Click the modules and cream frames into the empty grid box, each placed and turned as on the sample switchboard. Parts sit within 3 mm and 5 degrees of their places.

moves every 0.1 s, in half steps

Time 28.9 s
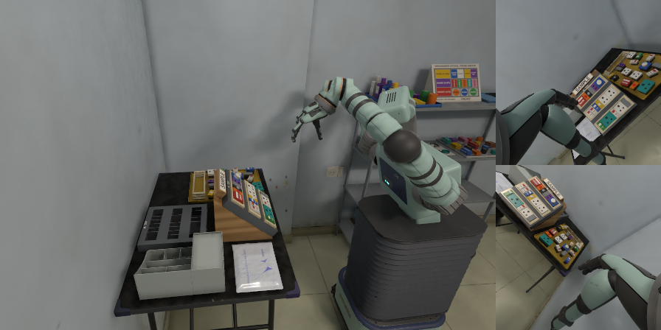C528 R581624600500600500401500489081t513490603i518589604m503590605e664610633 L557600495500600500599500511080t513510603i518411604m503410605e609579432

R502496497 L504496498
R504490498e505484496 L504490498
R506476499e518454489 L507476498e512476504
R508462499500500503500e528426486 L511460498500500503500e522454504
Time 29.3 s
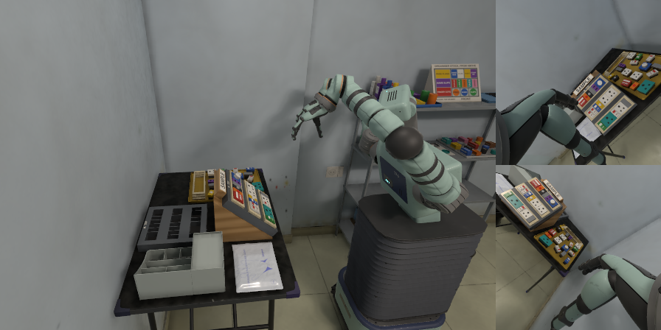C528 R581621600500600500401500489081t513490603i518589604m503590605e666606632 L558596495500600500599500511080t513510603i518411604m503410605e611576432

R510450497e525412486 L511448498e522444507
R508442499e516412489 L508442499e520444510
R503444500e508420493 L501446498e516450512
R498454499e504430495 L497456498e513456510
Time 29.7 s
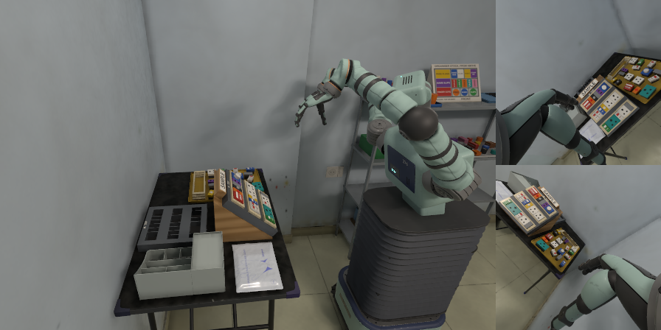C528 R582609600499600500401499489081t513490603i518589604m503590605e672587629 L559584495499600500599501511080t513510603i518411604m503410605e616564434

R497460498e503440500 L498462499e510460507
R500460497e502444501 L500462497e509462504
R502460497e502446501 L502460497e509460504
R504458498e499446502 L502460497e508462506
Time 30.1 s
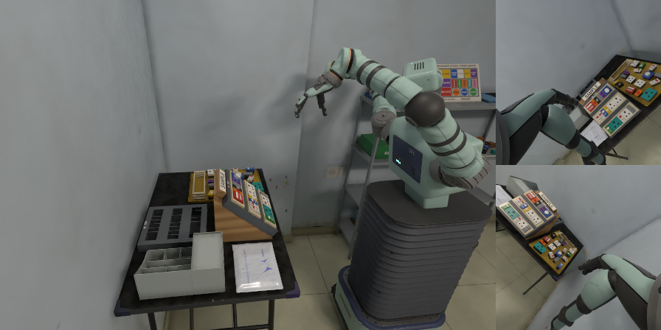C528 R582601600499600500401499489081t513490603i518589604m503590605e673574629 L559576495499600500599501511080t513510603i518411604m503410605e619554435

R501458498e496446502 L502460497e507462508
R498460499e496446502 L500462497e506464509
R498466499500500500500e494448501 L497468498e504468508
R500476497e496450502 L497478498501500498500e501472506
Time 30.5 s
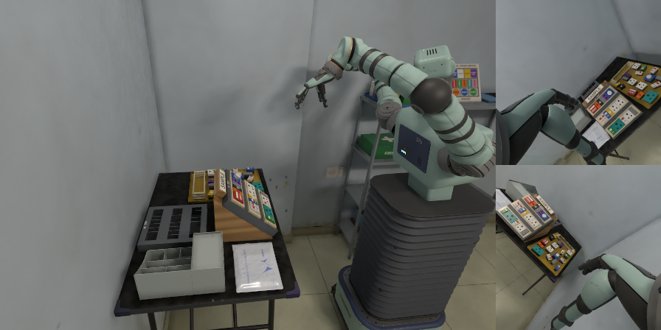C528 R581594600500600500401500489081t513490603i518589604m503590605e673562629 L558569495500600500599500511080t513510603i518411604m503410605e621546437

R498488496500500500500e497466498 L497490498
Re495486496 L500498497
hold
hold
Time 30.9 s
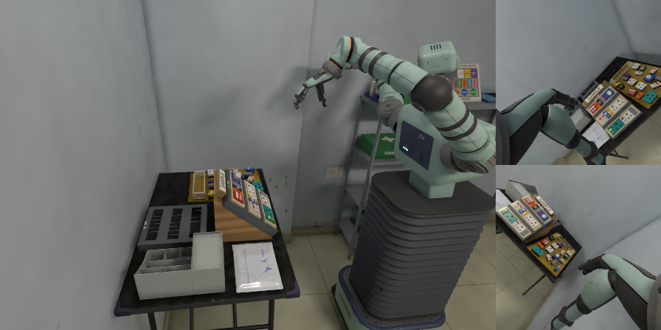C528 R580593600500600500401500489081t513490603i518589604m503590605e672557628 L557569495500600500599500511080t513510603i518411604m503410605e621544437

R504494498500500500500
R506494499
B501499503
B504498509
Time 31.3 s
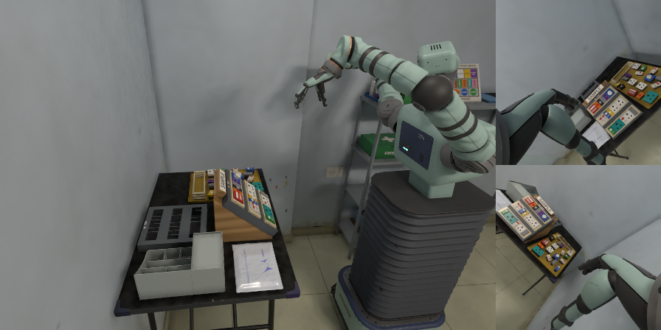C528 R580593599500600500401500488081t513490603i518589604m503590605e672557628 L557568495500600500599500511080t513510603i518411604m503410605e621544437

B508496517
B512494525
B516491532
B520490539
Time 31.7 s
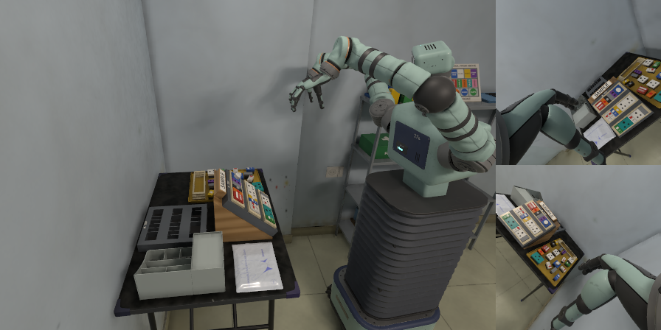C528 R566593592500600500402500480081t513490603i518589604m503590605e658558629 L552569486500600500598500519080t513510603i518411604m503410605e621544434

B523489546
B526487552
B529486558
B531485563
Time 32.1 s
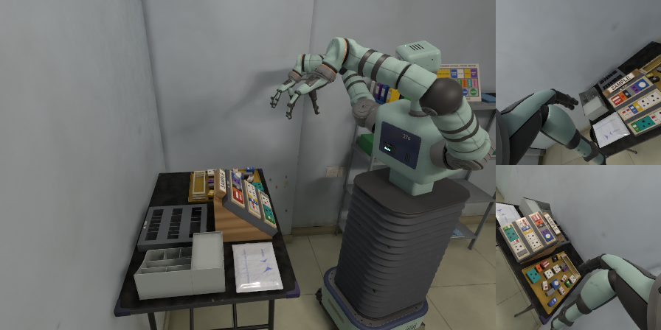C528 R541593575500600500407500464081t513490603i518589604m503590605e627558626 L546568467500600500593500535080t513510603i518411604m503410605e621544428

B533484568
B536483572
B538483575
B539482579
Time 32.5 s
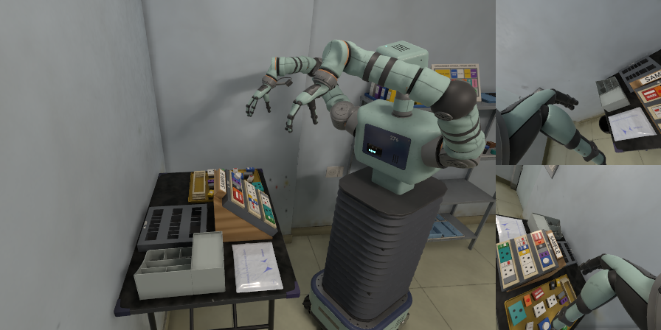C528 R513593545500600500417500444081t513490603i518589604m503590605e586558615 L541568441500600500583500555080t513510603i518411604m503410605e624544420

B540482580
B541481581
B541481582
B541481583
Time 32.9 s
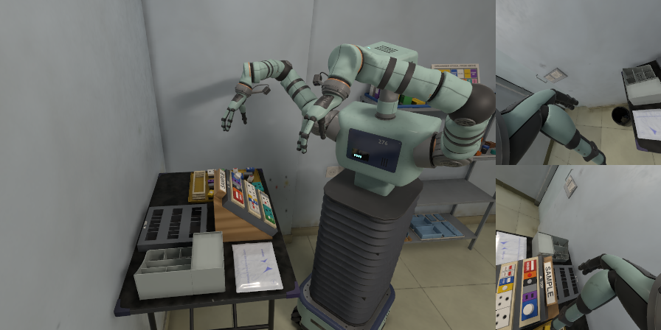C528 R490593505500600500434500425081t513490603i518589604m503590605e544557591 L543569411500600500567500574080t513510603i518411604m503410605e629544411

B541482581
B540482579
B539482577
B537483574
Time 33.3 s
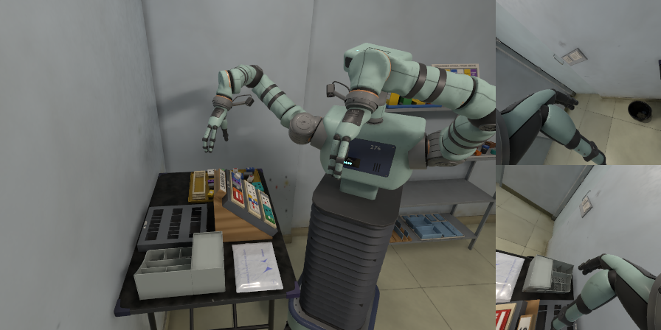C528 R478593461500600500453500411081t513490603i518589604m503590605e510557558 L552569384500600500547500588080t513510603i518411604m503410605e636544405

B535484571
B532484566
B530485561
B528487555
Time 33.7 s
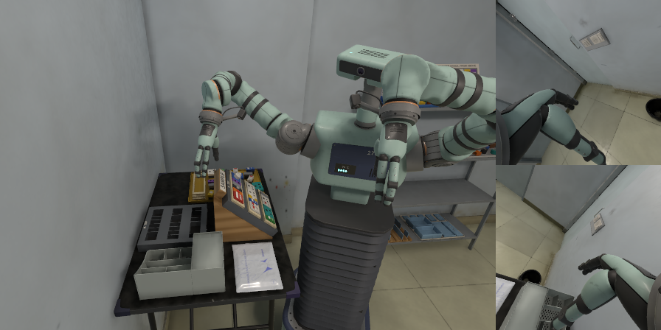C528 R477593425500600500472500404081t513490603i518589604m503590605e488557525 L565568364500600500528500596080t513510603i518411604m503410605e643544401

B525488549
B521490543
B517491537
B514493529
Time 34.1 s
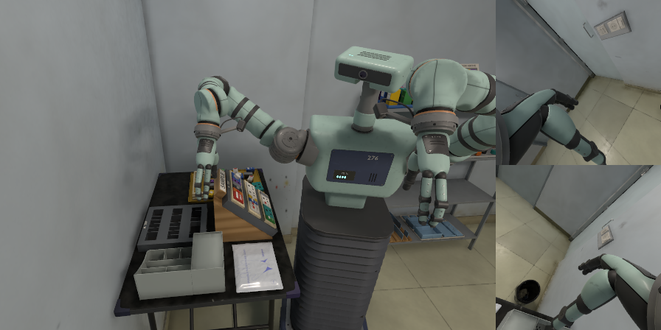C528 R479593404500600500483500401081t513490603i518589604m503590605e478557501 L573569353500600500517500598080t513510603i518411604m503410605e648544399

B511494521
B507496514
hold
hold
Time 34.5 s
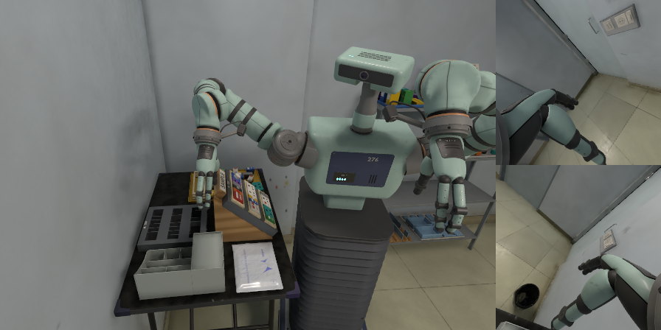C528 R481593396500600500488500401081t513490603i518589604m503590605e475557493 L577569349500600500513500599080t513510603i518411604m503410605e649544398

hold
hold
hold
L501500498
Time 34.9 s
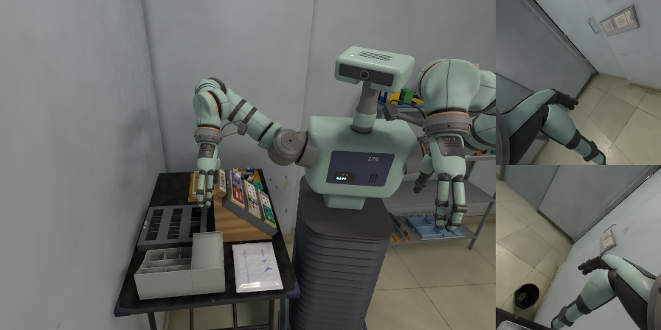C528 R481593396500600500488500401081t513490603i518589604m503590605e475557492 L577568350500600500513500599080t513510603i518411604m503410605e649544398

hold
hold
hold
hold
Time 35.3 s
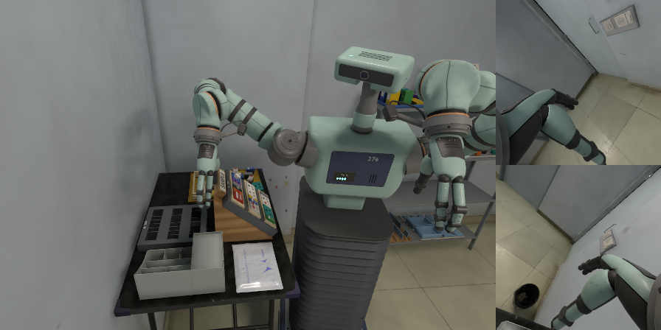C528 R481593396500600500488500401081t513490603i518589604m503590605e475557493 L577569350500600500513500599080t513510603i518411604m503410605e649544398

R500496500499500502500
R492498494495500504500
R478498486491502508500
R464494478486502515500e502496494
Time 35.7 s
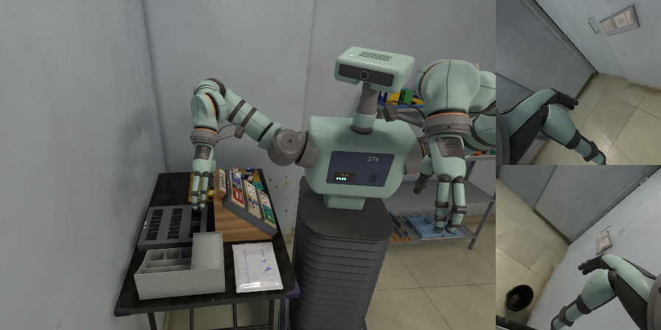C528 R477593394495600495487495401081t513490603i518589604m503590605e474558492 L577569349500600500513500599080t513510603i518411604m503410605e649544398

R454492471482500521500e504492495
R444490465477500528500e502494494
R433486463472496534500e502494494
R428484463471490543500e502492494
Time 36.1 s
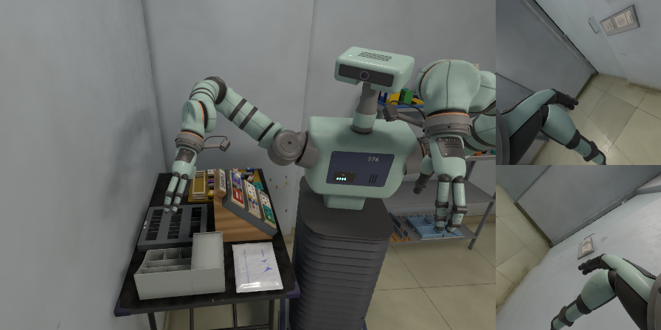C528 R465592386478596480491478403081t513490603i518589604m503590605e475556491 L577569349500600500513500599080t513510603i518411604m503410605e649544398

R426482465472484551500e503490492
R434480468474476558500e506490489
R445484474478466563500e506490489
R460492480485456566500e504490488
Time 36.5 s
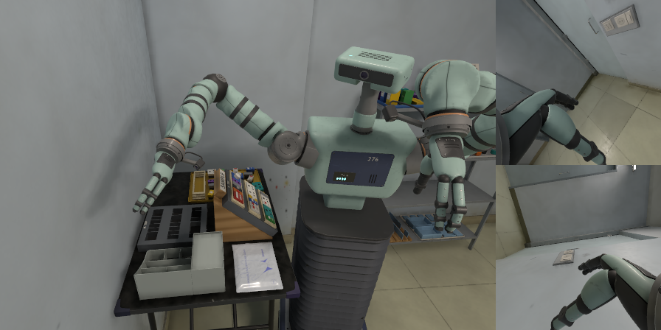C528 R448588377446570453527462412081t513490603i518589604m503590605e477554490 L577569349500600500513500599080t513510603i518411604m503410605e649544398

R478504489495448566500
R496524502504440565500e502494484 L503498502
R510546517515432561500e501496486
R521572538528428553500e502494481
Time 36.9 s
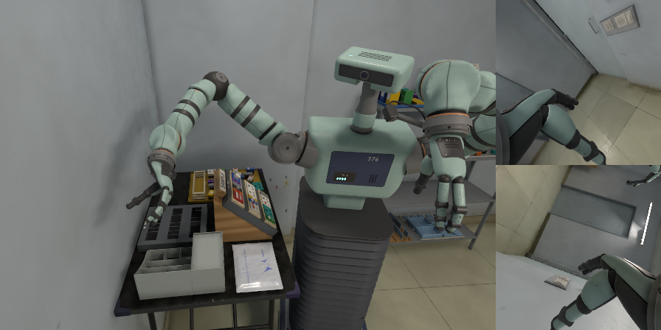C528 R447595378447547430577492436081t513490603i518589604m503590605e478551487 L577569349500600500513500599080t513510603i518411604m503410605e649544398

R525590564538426543500e503490480
R523600590548426533500e504490478
R518602613556432525500e504492478
R511594633564438515500e502494477
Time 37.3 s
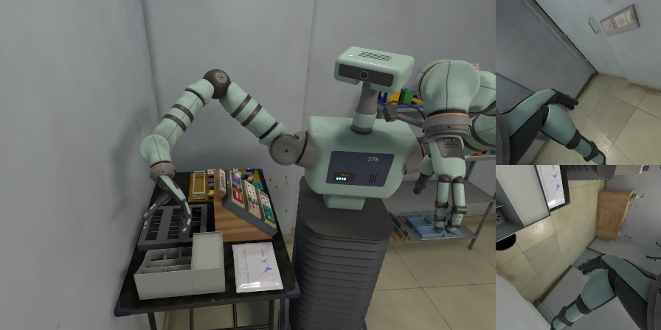C528 R452618398473564428596527489081t513490603i518589604m503590605e479549484 L577569349500600500513500599080t513510603i518411604m503410605e649544398

R504578645568446506500e501494476
R499558652568456499500e501496476
R494536648566466495500e501498478
R493518637562474494500e500500480
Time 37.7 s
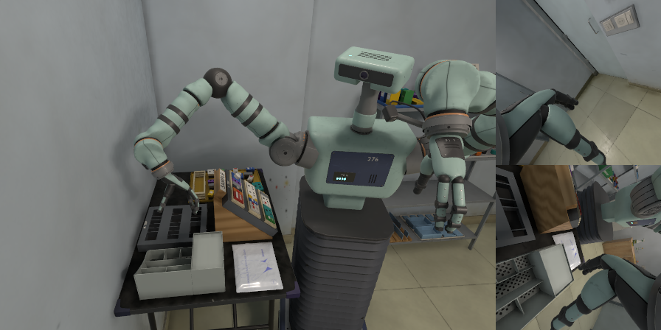C528 R451631432492592461593521531081t513490603i518589604m503590605e480547480 L577569349500600500513500599080t513510603i518411604m503410605e649544398

R493504620556482492500e498500483
R495492601550488493500e496502485
R496488582541492495500e497502488
R499488559530496497500e498502489
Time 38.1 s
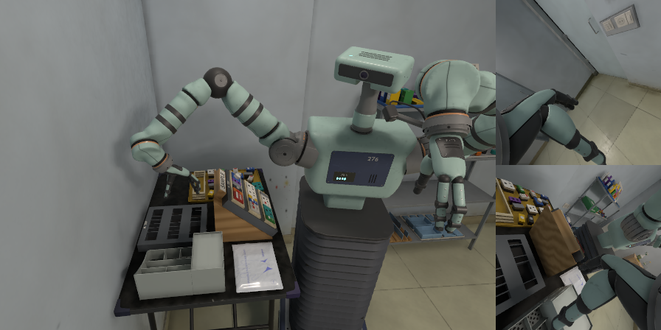C528 R449630453499600493590504543081t513490603i518589604m503590605e481547477 L577569349500600500513500599080t513510603i518411604m503410605e649544398

R500488537520498497500e496502492
R501492518511498498500
hold
hold
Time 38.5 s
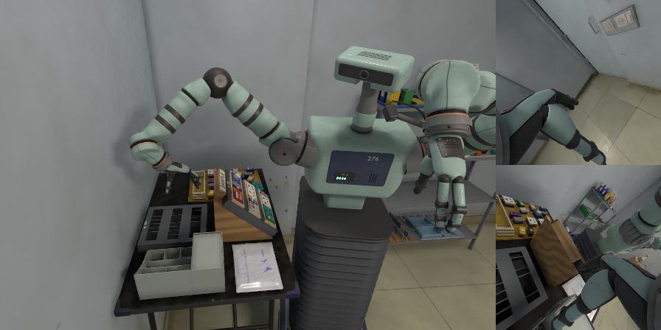C528 R449629457500600500590500544081t513490603i518589604m503590605e481546476 L577569349500600500513500599080t513510603i518411604m503410605e649544398

hold
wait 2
R505494504
R505492504
hold
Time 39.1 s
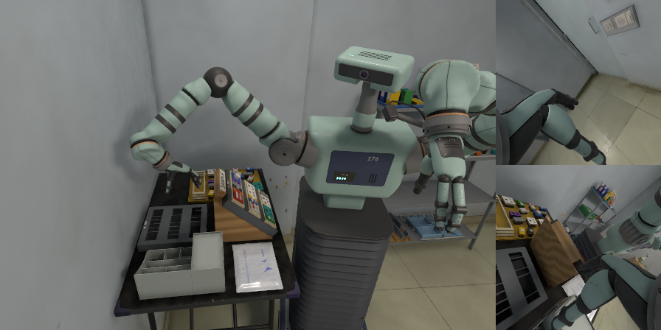C528 R449629457500600500590500544081t513490603i518589604m503590605e481546476 L577569349500600500513500599080t513510603i518411604m503410605e649544398

hold
R490508523500514500500t500501500i500499500m500499500
R475522546500530500500t500506501i500494501m500493500
R463534572499546502500t500511501i500488501m500488500
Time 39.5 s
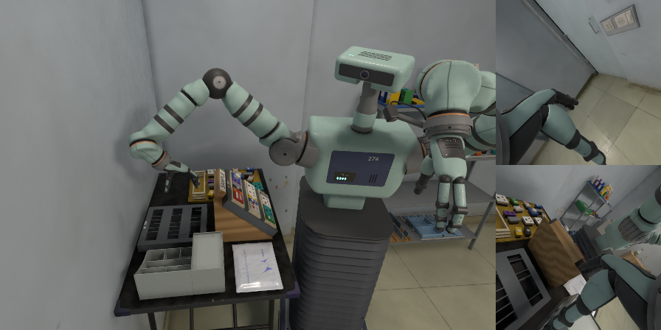C528 R446631462500600500594500534081t513491604i518587605m503588605e479548477 L577569349500600500513500599080t513510603i518411604m503410605e649544398

R459544592499558502500t500514501i500486501m500488500
R462550601500568500500t500507500i500495500m500498500
R468554606500574500500t500514500i500492500m500496500
R480556607502576501500t500502500i500499500
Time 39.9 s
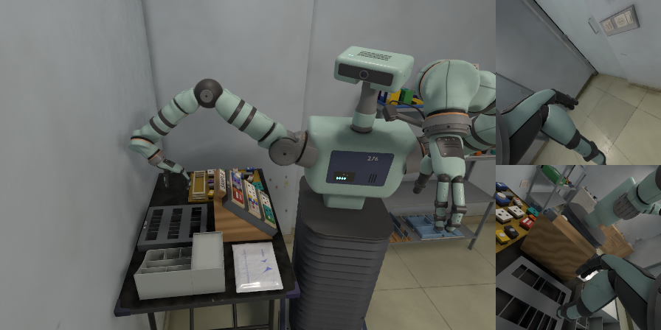C528 R438643483501600499599499484061t513504605i518575606m503579605e472557481 L577569350500600500513500599080t513510603i518411604m503410605e649544398

R492556604502576501500t500501500i500498500m500495500
R506556599502576501500m500496500
R515556596502576501500t500499500
R528558593502576501500
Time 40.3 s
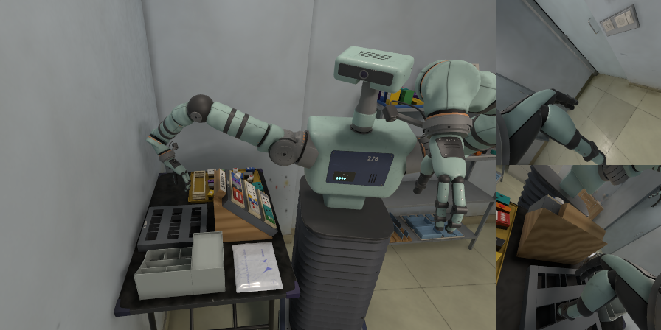C528 R438656504501600499573499432055t513506605i518573606m504574605e465571484 L577569349500600500513500599080t513510603i518411604m503410605e649544398

R539558589502576501500
R552556584502576501500
R565556581500576503500e491568536
R571554573500572503500
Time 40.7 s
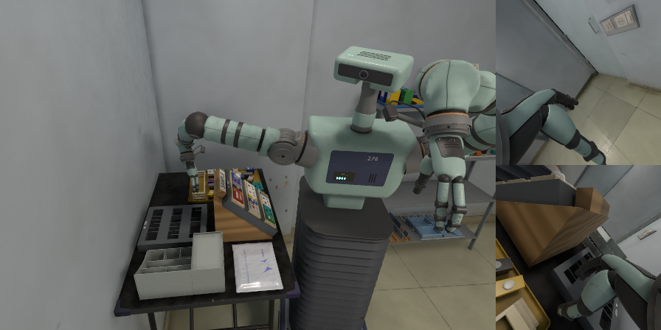C528 R448670523500600499524499403055t513506605i518573606m504573605e461587490 L577569349500600500513500599080t513510603i518411604m503410605e649544398

R572550564500564500500
R563542547500550500500
R548532533502536501500
R527526518502518501500
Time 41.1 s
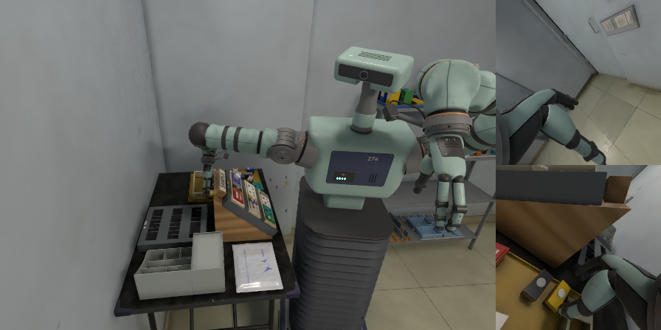C528 R461680534500600500484500401055t513506605i518573606m504573605e462598497 L577569350500600500513500599080t513510603i518411604m503410605e649544398

R509526504500504500500
R503524500
R502516501500500500500
R502508501
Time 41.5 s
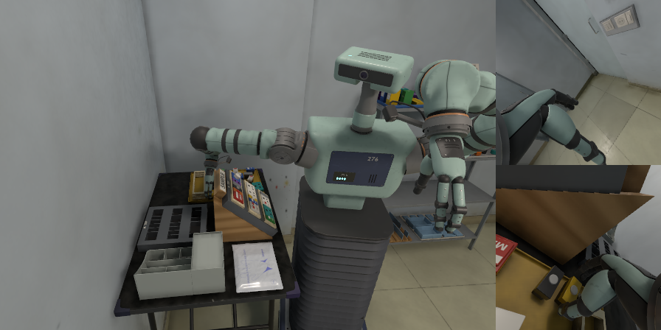C528 R462685535500600500482500402055t513506605i518573606m504573605e463602499 L577569349500600500513500599080t513510603i518411604m503410605e649544398

hold
hold
hold
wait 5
R503496502t500504500i500496500m500495500
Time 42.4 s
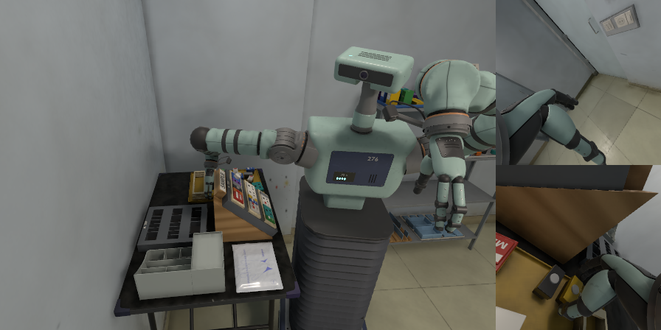C528 R462686535500600500482500402055t513506605i518573606m504573605e463602499 L577569349500600500513500599080t513510603i518411604m503410605e649544398

R502494504500498500500
Rt500504500i500496500m500495500
Rt500504500i500496500m500495500
Rt500504500i500496500m500495500
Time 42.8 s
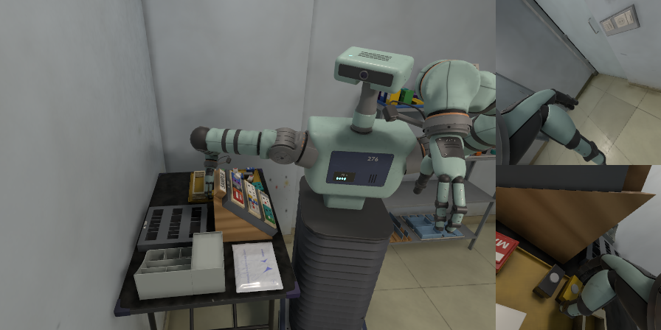C528 R462685535500600500483500402046t513510605i518569606m504568605e463602499 L577569349500600500513500599080t513510603i518411604m503410605e649544398

Rt500504500i500495500m500495500
Rt500499500i500495500m500500499
Ri500495500m500501500
Rt500508499i500496499m500497499
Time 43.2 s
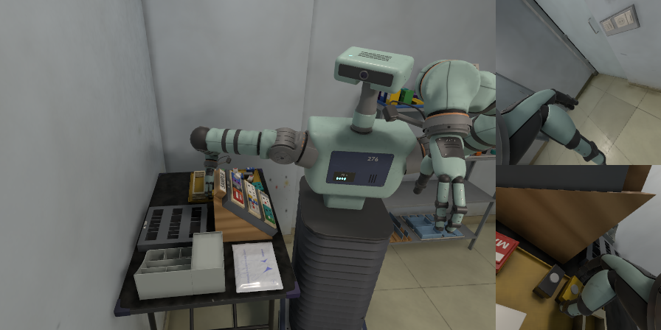C528 R462685535500600500483500402044t513509605i518564606m504566605e463602499 L577569349500600500513500599080t513510603i518411604m503410605e649544398

R502496501t501518497i500492498m500494499
R502486501t502525495i500488497m500491498
R502472501
R504466501t501523495i499485497m500491498
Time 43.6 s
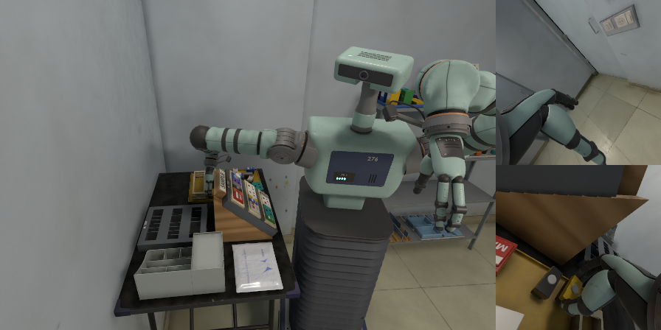C528 R462683535500600500483500402040t513512604i518564605m503565605e462600499 L577569349500600500513500599080t513510603i518411604m503410605e649544398

R502466501
R502468501
R500466500500502500500
R495460494500512500500
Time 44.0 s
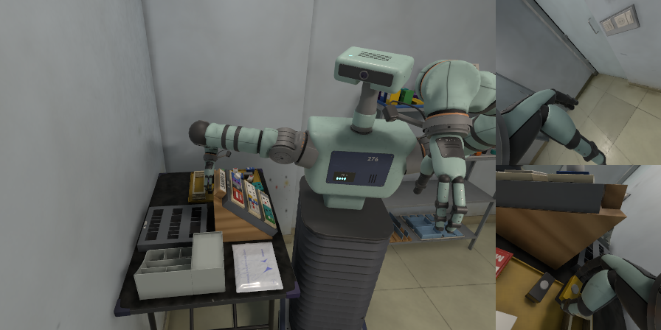C528 R462676535500600500482500402040t513512604i517564605m503564605e462595497 L577569349500600500513500599080t513510603i518411604m503410605e649544398

R484452485500526500500
R472440471500544500500
R461428459499558502500
R453424445499570502500
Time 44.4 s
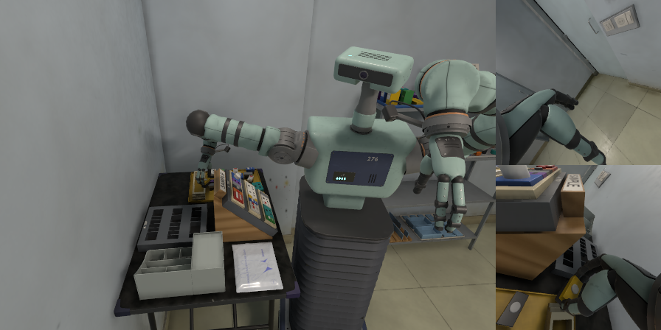C528 R456663528500600501453500412040t513512604i517564605m503564605e462582490 L577569349500600500513500599080t513510603i518411604m503410605e649544398

R447430433497578500500
R445448419497580500500
R445468409498576499500e553404429
R451496406498566499500e543436435
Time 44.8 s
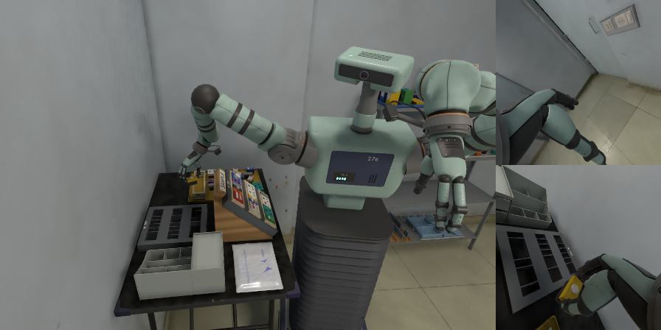C528 R444652511500600500412500453039t513512604i517564605m503564605e472557475 L577569349500600500513500599080t513510603i518411604m503410605e649544398

R456522405499554502500
R462544407499542502500
R470556413500530500500
R477564423500518500500
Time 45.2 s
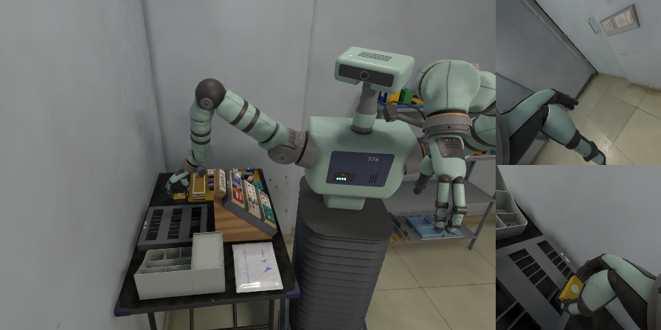C528 R435662490500600500401500485039t513512604i517564605m503564605e475553468 L577569349500600500513500599080t513510603i518411604m503410605e649544398

R483564435500510500500
R489558452
R494544468499502502500
R499522484
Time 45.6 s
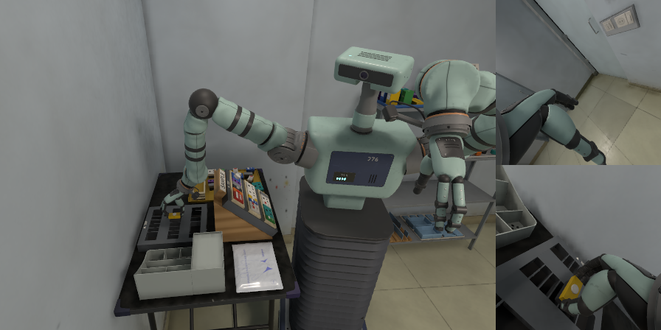C528 R432675478500600500401500489039t513512604i517564605m503564605e470561469 L577569349500600500513500599080t513510603i518411604m503410605e649544398

R501504498
hold
R502496501
hold
